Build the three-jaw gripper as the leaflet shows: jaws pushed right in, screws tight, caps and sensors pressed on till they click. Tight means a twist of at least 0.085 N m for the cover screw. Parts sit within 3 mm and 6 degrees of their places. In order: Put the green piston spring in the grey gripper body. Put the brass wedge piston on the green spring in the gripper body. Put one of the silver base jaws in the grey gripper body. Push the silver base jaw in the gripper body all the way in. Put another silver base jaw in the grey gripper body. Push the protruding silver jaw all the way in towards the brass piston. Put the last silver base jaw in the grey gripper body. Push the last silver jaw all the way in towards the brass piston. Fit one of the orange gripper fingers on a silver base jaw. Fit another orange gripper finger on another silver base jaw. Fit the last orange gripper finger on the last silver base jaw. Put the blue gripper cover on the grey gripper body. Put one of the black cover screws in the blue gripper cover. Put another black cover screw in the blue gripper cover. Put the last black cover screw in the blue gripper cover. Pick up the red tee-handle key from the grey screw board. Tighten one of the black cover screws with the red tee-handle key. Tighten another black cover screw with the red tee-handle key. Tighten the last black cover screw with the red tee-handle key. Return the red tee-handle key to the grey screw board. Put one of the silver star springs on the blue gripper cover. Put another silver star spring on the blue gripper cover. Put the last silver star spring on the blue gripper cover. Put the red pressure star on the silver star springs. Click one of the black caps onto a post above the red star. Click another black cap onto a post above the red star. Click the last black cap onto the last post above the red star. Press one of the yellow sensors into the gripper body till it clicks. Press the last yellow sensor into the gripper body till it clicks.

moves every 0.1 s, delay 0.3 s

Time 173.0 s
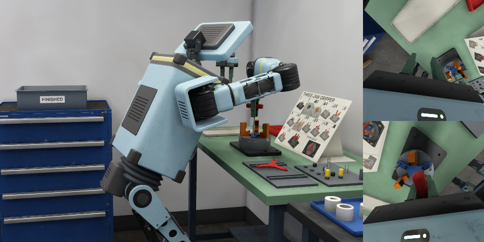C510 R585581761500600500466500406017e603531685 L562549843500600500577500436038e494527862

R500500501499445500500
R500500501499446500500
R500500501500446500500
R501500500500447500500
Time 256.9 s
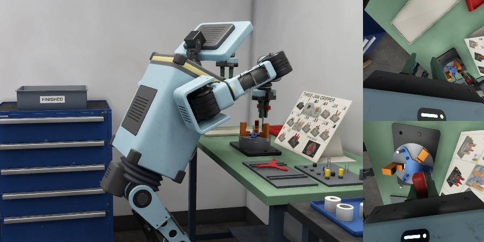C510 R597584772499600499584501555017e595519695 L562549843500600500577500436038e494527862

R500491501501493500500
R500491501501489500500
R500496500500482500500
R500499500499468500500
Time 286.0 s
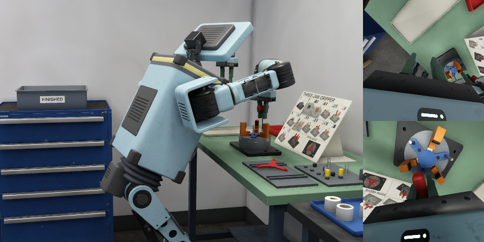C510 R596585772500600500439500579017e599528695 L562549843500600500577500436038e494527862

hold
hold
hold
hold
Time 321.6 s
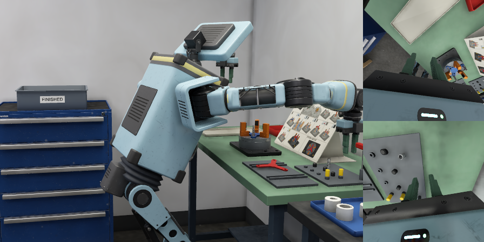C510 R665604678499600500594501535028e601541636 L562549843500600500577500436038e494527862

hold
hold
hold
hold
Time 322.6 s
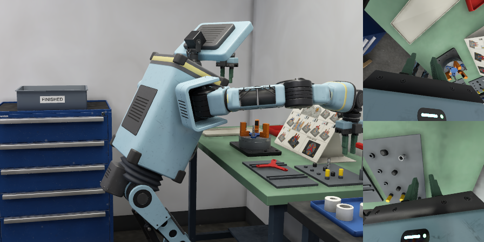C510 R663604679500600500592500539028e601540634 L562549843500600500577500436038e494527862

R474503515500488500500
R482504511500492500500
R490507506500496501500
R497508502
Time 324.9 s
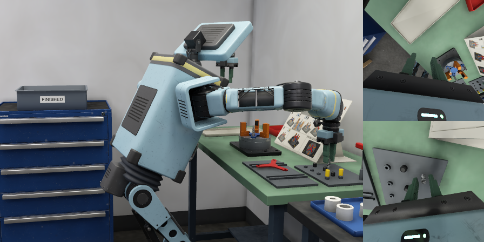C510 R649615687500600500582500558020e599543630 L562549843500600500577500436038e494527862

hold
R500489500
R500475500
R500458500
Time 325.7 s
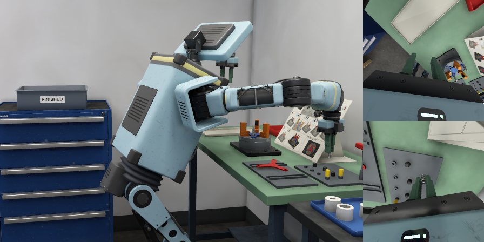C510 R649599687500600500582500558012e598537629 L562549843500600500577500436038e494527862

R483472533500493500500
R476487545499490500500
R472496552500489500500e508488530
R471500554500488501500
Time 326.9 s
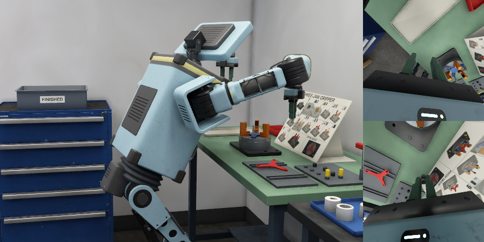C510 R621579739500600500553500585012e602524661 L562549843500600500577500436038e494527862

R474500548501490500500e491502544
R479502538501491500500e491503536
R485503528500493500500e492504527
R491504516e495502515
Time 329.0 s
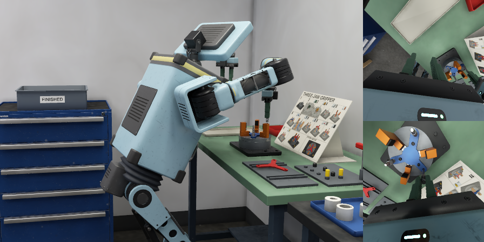C510 R602585773500600499529501596012e598526696 L562549843500600500577500436038e494527862

hold
hold
R500508500
R500515500
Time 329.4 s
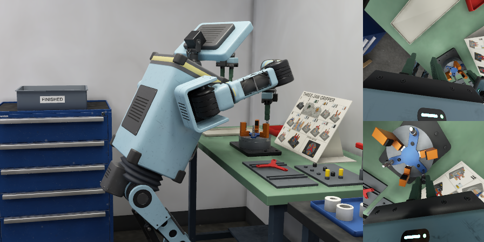C510 R602587773500600499529501596012e598527696 L562549843500600500577500436038e494527862

R500519500
R500519500
R500517500
R500513500
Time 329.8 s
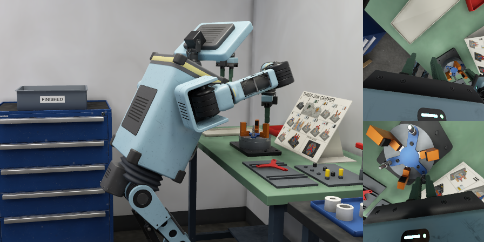C510 R602591773500600499529501596012e598529696 L562549843500600500577500436038e494527862

R500507500
hold
hold
hold
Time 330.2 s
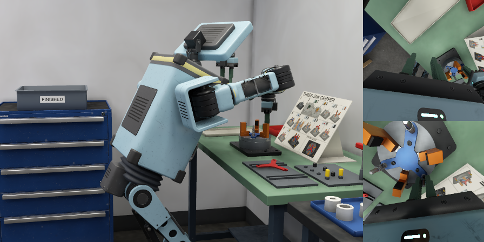C510 R602598773500600499529501596012e599532697 L562549843500600500577500436038e494527862

R500500500500500500510
R500500500500500500508
hold
hold
hold
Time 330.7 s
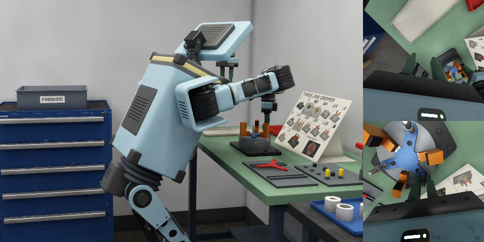C510 R602598773500600499529501596020e599532697 L562549843500600500577500436038e494527862

hold
R500494500
R500483500
R500471500
R500463500
R500465500
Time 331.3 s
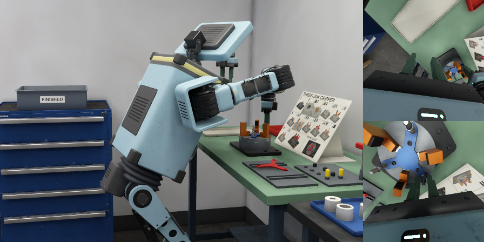C510 R602595773500600499529501596020e599531696 L562549843500600500577500436038e494527862

R499475500501500500500
R500486500
R500495500
hold
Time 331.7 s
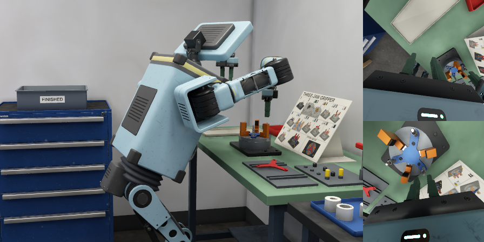C510 R602581773500600500529500596020e597525696 L562549843500600500577500436038e494527862

hold
R500500500 B498502500
B492509500
B483518500
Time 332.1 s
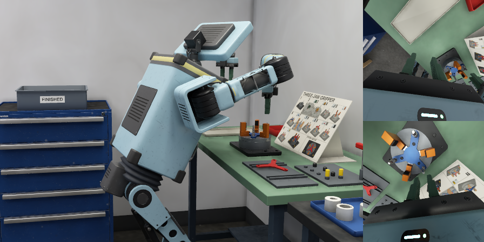C510 R602580773500600500529500596020e597524696 L562549843500600500577500436038e494527862

B477524500
B474527500
B476525499
B481520499
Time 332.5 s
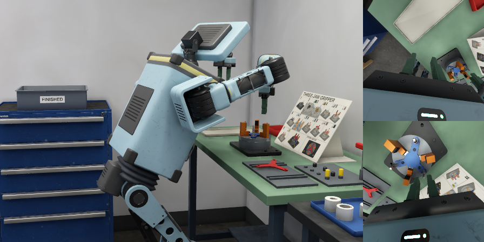C510 R594580777500600500529500596020e589524699 L554549847500600500577500436038e486527866

B490511500
hold
hold
hold
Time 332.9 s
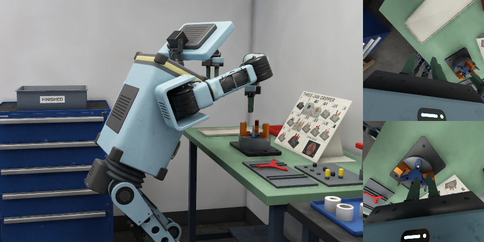C510 R583579782500600500529500596020e579524704 L543549852500600500577500436038e477527870

hold
hold
hold
hold
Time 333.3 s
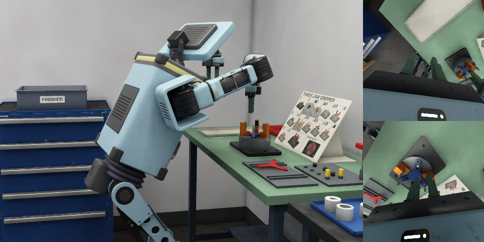C510 R584580782500600500529500596020e578524704 L544549852500600500577500436038e476527871

hold
hold
hold
R501500492500495500514
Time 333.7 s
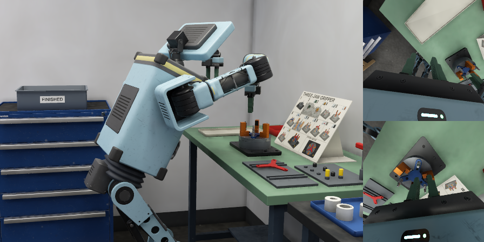C510 R584580782500600500529500596020e578524704 L543549852500600500577500436038e476527871

R503501483500488500500
R505501471500480500500
R506501461500473500500
R507501451500466500500
R508502444499461500500
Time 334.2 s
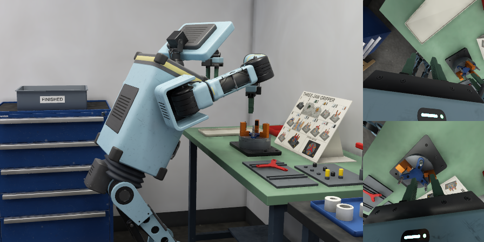C510 R584580777500600500517500599034e581524697 L543549852500600500577500436038e476527871

R509502441499459500500
R509502440499458500500
R509502440499458500500e497509442
R508502441500458500500
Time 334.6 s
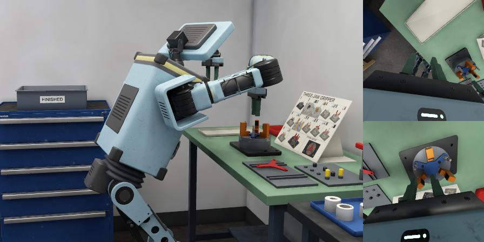C510 R587580758500600500472500596034e585526681 L543549852500600500577500436038e476527871

R508502441499459500500
R509502441499459500500
R509502441499458500500
R509501441499458500500e477513450
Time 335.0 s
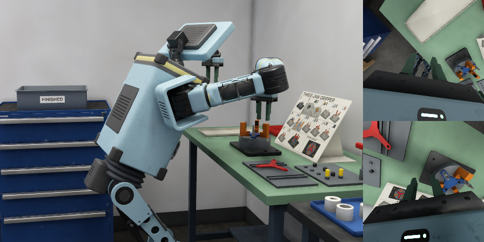C510 R591581732500600501421500561034e584531655 L543549852500600500577500436038e476527871

R509502441499458500500e473510453
R508502442499458500500
R508503445499461500500
R507506450499465500500
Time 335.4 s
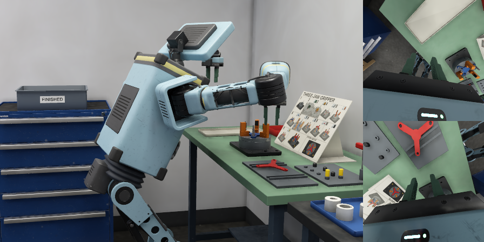C510 R595582707500600501400500504034e576538632 L543549852500600500577500436038e476527871

R506515461499472500500
R504524471499479500500
R502532485500488500500
R501535495
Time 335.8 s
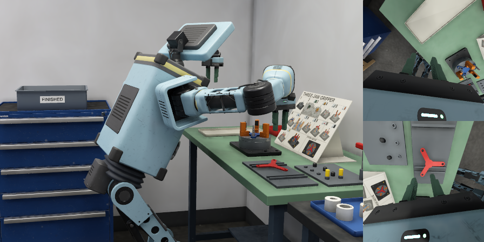C510 R598583683500600500414500448034e563544615 L543549852500600500577500436038e476527871

R501527499
R500517500499500500500
R500509500
R500504501
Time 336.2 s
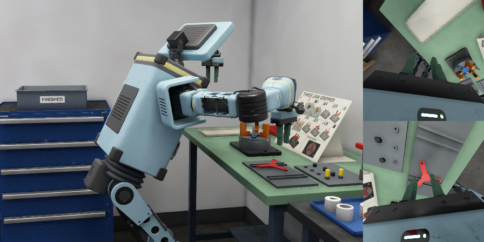C510 R599596675500600501426500432034e558549610 L543549852500600500577500436038e476527871

hold
R500500500
hold
hold
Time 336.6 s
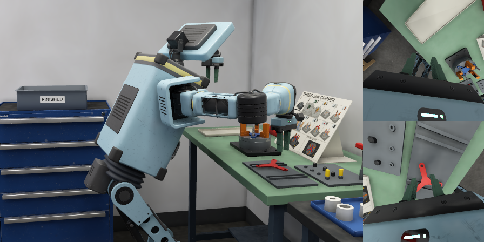C510 R599601675500600500426500432034e558550610 L543549852500600500577500436038e476527871

hold
R500505500501500500500
R500511500503500501500
R500514500503500501500
R501513500503500501500
R501514500503500501500
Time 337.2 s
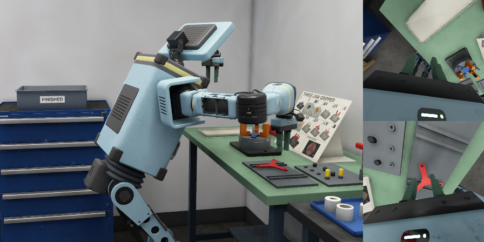C510 R599603675500600501426500432034e557551609 L543549852500600500577500436038e476527871

R501514500503499501500
R500513500502499501500
R500513500502500501500
R501514501502500501500
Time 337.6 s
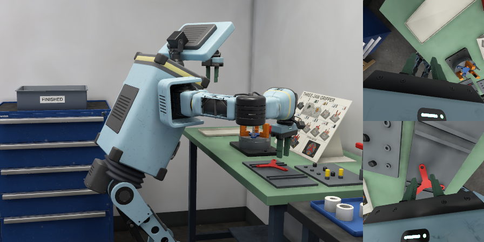C510 R599609675498600505427502432034e556552608 L543549852500600500577500436038e476527871

R501516500502500501500e500501500
R500516500e500499500
R500514500
R500509500
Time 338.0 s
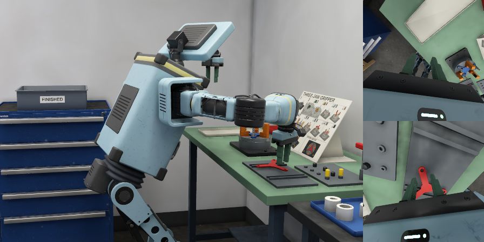C510 R600614675496600508427503432034e556553608 L543549852500600500577500436038e476527871

hold
R500500500
R500499500500500500476
hold
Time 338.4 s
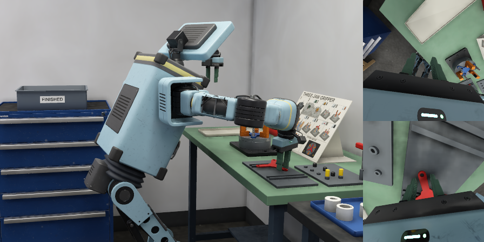C510 R600620675496599509427503432034e556554608 L543549852500600500577500436038e476527871

R500500500
hold
hold
hold
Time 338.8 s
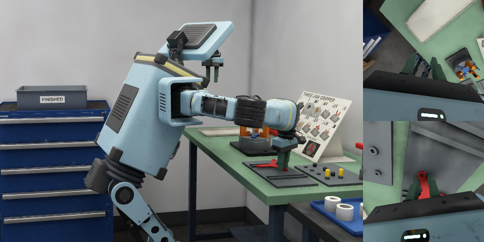C510 R600620675496599509427503432019e556554608 L543549852500600500577500436038e476527871

R500488500
R500474500
R500458501
R499447501
R499441503500499500500
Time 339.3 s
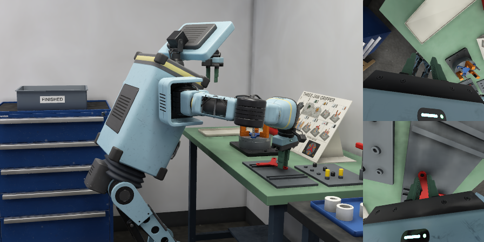C510 R600616675496599509427503432019e556553608 L543549852500600500577500436038e476527871

R499444507500498500500
R498457520500494500500e516485514 Le499500500
R496471535499489499500e524485522
R495485549499484498500e530486531
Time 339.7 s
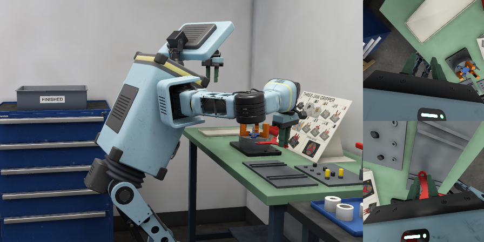C510 R599593676497600509428504431019e556550608 L543549852500600500577500436038e476527871

R494495558499482498500e534487539
R493500562499481498500e534488545
R493500562499481498500e532490549
R493500561499481498500e528491551
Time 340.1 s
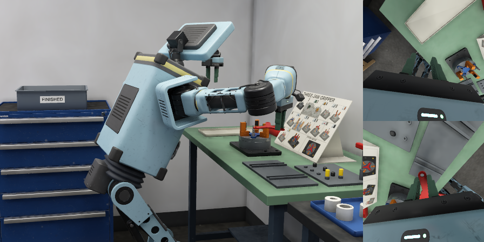C510 R597583696497600507444504417019e569542622 L543549852500600500577500436038e476527871

R493500561499480498500e524491554
R493500561499480499500
R494500561499481499500
R494500561499481498500
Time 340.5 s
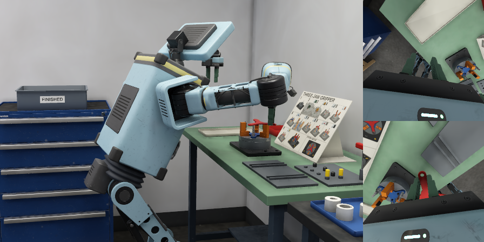C510 R594583723498600504471503404019e582538645 L543549852500600500577500436038e476527871

R493500561499481498500
R493500558499482499500e501496558
R494500552499484499500e497496553
R496501541500487499500e495498542
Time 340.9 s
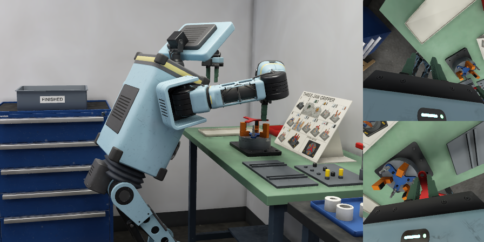C510 R591583749499600501500501400019e587536672 L543549852500600500577500436038e476527871

R497503530500490500500
R499503517500494500500
R500505507
R501504502
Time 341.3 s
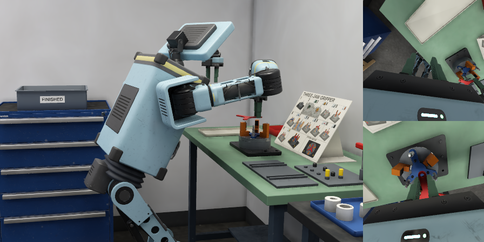C510 R589583768499600500520500402019e586535691 L543549852500600500577500436038e476527871

R501502501500500500500
hold
hold
hold
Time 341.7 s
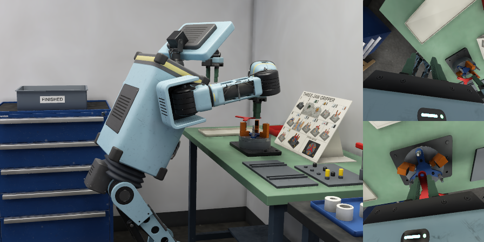C510 R589585770499600500522500403019e585536693 L543549852500600500577500436038e476527871

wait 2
R506502501
R512504502
R515506503
R515506504
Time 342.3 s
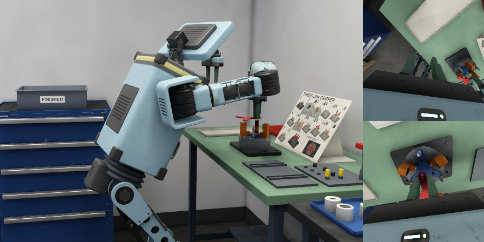C510 R589585770500600499523500403019e585536693 L543549852500600500577500436038e476527871

R515506504
R514505503501499499500
R510506502
R504508500500500500500
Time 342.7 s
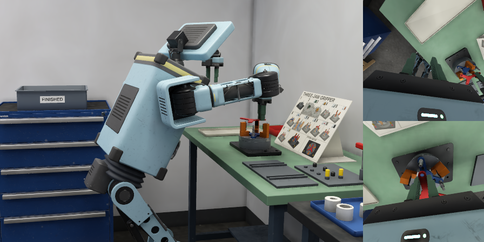C510 R597588772499600499523500403019e585538696 L543549852500600500577500436038e476527871

R501508500
R500507500
hold
hold
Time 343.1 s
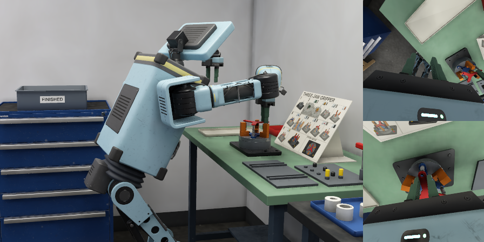C510 R599591772500600500523500403019e585540696 L543549852500600500577500436038e476527871

R500500500
hold
R499501500
R499505500
R499508500
R500506500
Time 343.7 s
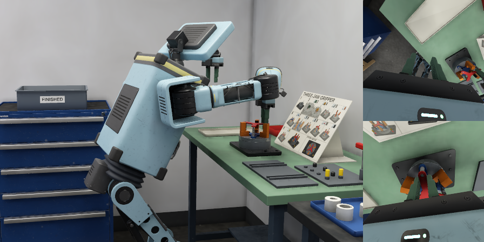C510 R599592772500600500523500403019e586541696 L543549852500600500577500436038e476527871

hold
hold
hold
R499500500500500500510
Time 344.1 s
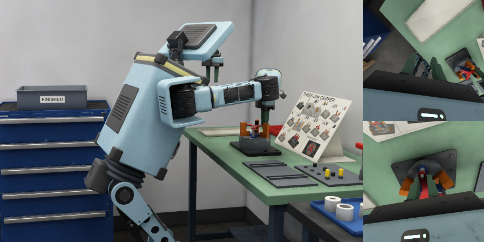C510 R599594772500600500523500403019e586542696 L543549852500600500577500436038e476527871

hold
hold
hold
hold
hold
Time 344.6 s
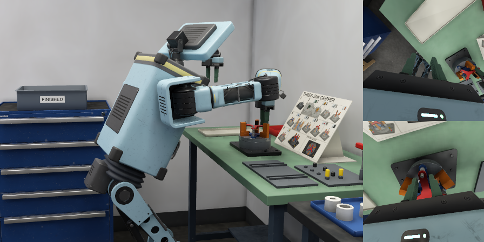C510 R599594772500600500523500403029e586542696 L543549852500600500577500436038e476527871

R500494499
R500483500
R503475494500501500500
R507474484500504500500
R513481468500507500500
R519490454500510500500
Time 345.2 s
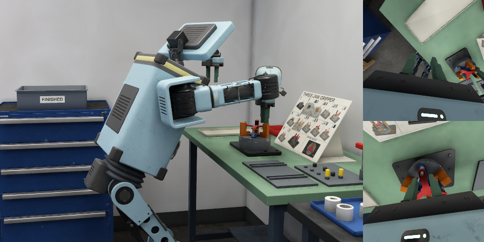C510 R599590772500600500523500403029e586540696 L543549852500600500577500436038e476527871

R523497445500512500500
R525499442500513500500e502498449
R524500442500513501500
R524500442500513501500
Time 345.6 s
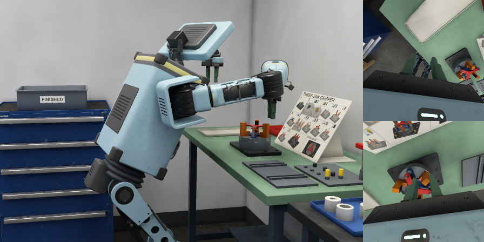C510 R606583756500600500511500401029e587537685 L543549852500600500577500436038e476527871

R524501442499513500500
R524500442499513500500
R524500442500513500500
R524500442500513500500e489502463
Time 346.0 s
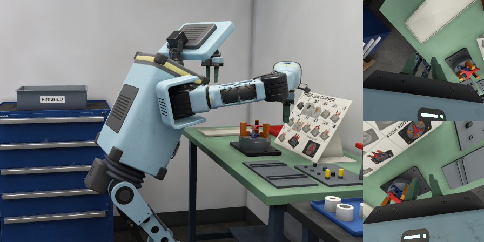C510 R618583728500600500489500401029e586538658 L543549852500600500577500436038e476527871

R523502443500513500500e488501468
R523504446500512500500
R519515454499510500500
R513532468499507500500
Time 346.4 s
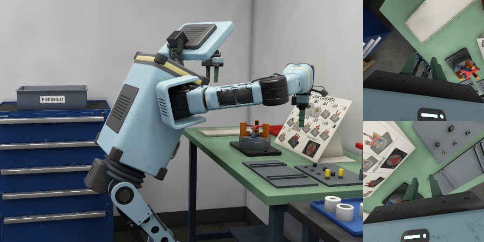C510 R627583706500600500472500404029e583539645 L543549852500600500577500436038e476527871

R508542483499504499500
R504544494
R501537499
R499526500500500500500
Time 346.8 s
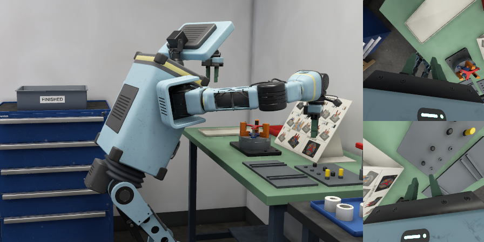C510 R634595688500600500459500409029e578545635 L543549852500600500577500436038e476527871

R500514500
R500506500
R500502501
hold
